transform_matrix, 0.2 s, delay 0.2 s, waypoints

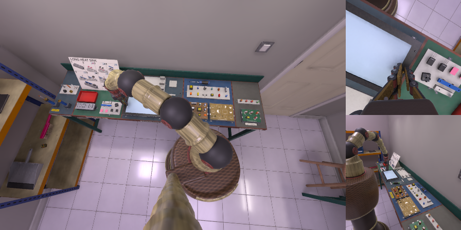R 622 439 39, 0 0 -100, -18 98 0, 8. Base. Camera 34 184 1053, 34 -10 -93, -27 -96 1
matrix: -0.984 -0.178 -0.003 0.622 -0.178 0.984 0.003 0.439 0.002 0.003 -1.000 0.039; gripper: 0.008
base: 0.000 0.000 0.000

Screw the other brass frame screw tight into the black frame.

matrix: -0.827 0.562 -0.002 0.623 0.562 0.827 0.000 0.444 0.002 -0.001 -1.000 0.038; gripper: 0.000
base: 0.000 -0.001 0.000
